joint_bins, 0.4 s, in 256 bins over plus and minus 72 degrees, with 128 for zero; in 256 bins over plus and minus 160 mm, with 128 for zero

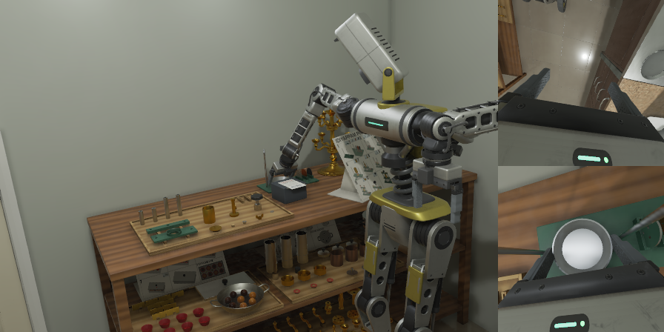R joints 59 107 -119 90 -143 33 121, 114 -727 39, 1 -59 -81, -100 -1 0, 105. L joints 33 114 -30 118 110 -85 15, 286 442 299, 0 0 -100, 0 100 0, 110. Torso joints 486. Base. Camera 1126 1284 774, -38 -88 -28, -91 41 -9

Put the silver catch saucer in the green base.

129 125 125 124 127 126 131 208 128 128 128 128 128 128 128 255 128 128 128 128
